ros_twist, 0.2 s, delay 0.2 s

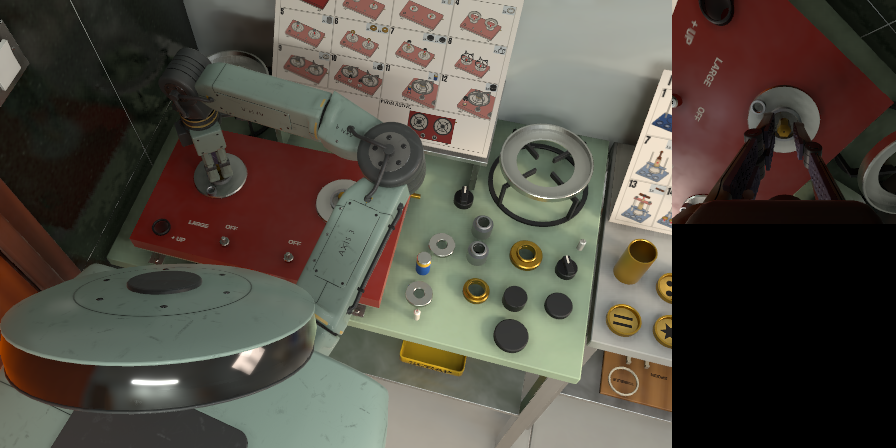R 592 320 858, 0 0 -100, 71 70 0, 24. Base. Camera 32 -237 1918, 43 24 -87, 41 -91 -5

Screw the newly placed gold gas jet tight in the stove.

twist: {linear: {x: 0.000, y: 0.001, z: -0.003}, angular: {x: 0.01, y: 0.01, z: 1.99}}
gripper: {position: 0.024}
cmd_vel: {linear: {x: 0.000, y: 0.000}, angular: {z: 0.00}}
